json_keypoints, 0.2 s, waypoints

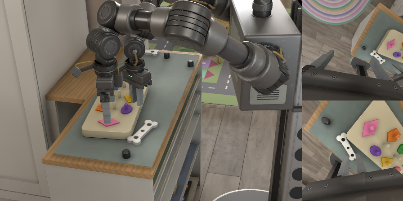R 476 82 137, 0 0 -100, 72 -69 0, 20. L 541 331 259, 0 0 -100, 0 -100 0, 110. Base. Camera 366 1593 1024, 3 -86 -51, -100 -2 -4
{"right": {"points": [475.8, 81.6, 256.6, 461.7, 95.4, 136.6, 490.4, 67.9, 136.7]}, "left": {"points": [540.6, 330.6, 378.6, 540.6, 265.6, 258.6, 540.6, 395.6, 258.5]}, "base": [0.0, 0.0, 0.000]}

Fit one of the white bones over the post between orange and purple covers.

{"right": {"points": [466.6, 80.4, 248.5, 443.1, 100.2, 128.4, 490.6, 60.7, 128.5]}, "left": {"points": [540.5, 330.4, 378.8, 540.5, 265.4, 258.8, 540.4, 395.4, 258.8]}}
